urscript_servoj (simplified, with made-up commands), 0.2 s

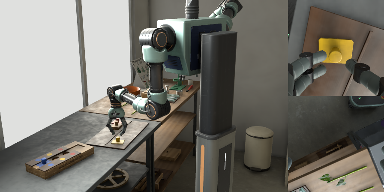R joints -28 120 129 -87 50 135, 366 -366 294, 0 0 -100, 0 100 0, 126, tips 0 -75 146, 12 74 147, -12 74 147. L joints -5 -4 104 -4 -99 -139, 390 217 71, 0 0 -100, 75 66 0, 27, tips 0 23 146, 12 -22 147, -12 -22 147. Torso joints 855. Base. Camera -988 1263 770, 71 -65 -27, -68 -74 -2
right: servoj([-0.4931, 2.0859, 2.2458, -1.5132, 0.8751, 2.3554])
right: rq_move(0)
right: set_thumb([0.000, -0.075, 0.146])
right: set_index([0.012, 0.074, 0.147])
right: set_middle([-0.012, 0.074, 0.147])
left: servoj([-0.0868, -0.0727, 1.8237, -0.0690, -1.7357, -2.4323])
left: rq_move(200)
left: set_thumb([0.000, 0.023, 0.146])
left: set_index([0.012, -0.022, 0.147])
left: set_middle([-0.012, -0.022, 0.147])
set_torso([0.855])
set_base([0.000, 0.000, 0.0000])

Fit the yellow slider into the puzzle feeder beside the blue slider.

right: servoj([-0.4931, 2.0844, 2.2448, -1.5131, 0.8758, 2.3540])
left: servoj([-0.0874, -0.0745, 1.8218, -0.0703, -1.7325, -2.4308])
left: set_middle([-0.012, -0.021, 0.147])
set_base([0.000, 0.000, 0.0004])
